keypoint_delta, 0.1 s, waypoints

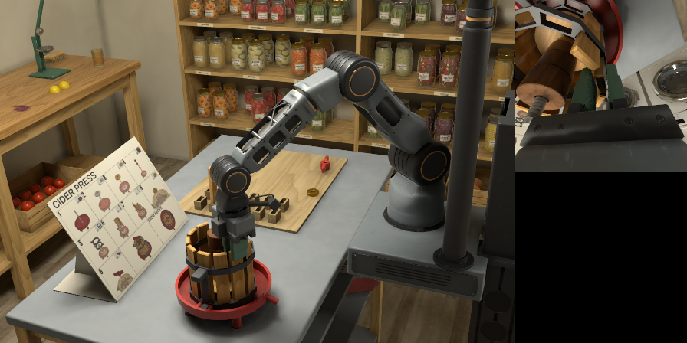R -88 778 1186, 0 100 0, 58 0 -82, 18. Base. Camera 971, -2 44 90, 100 5 0

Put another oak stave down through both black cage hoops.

R490446530501500499501500500 B500500500
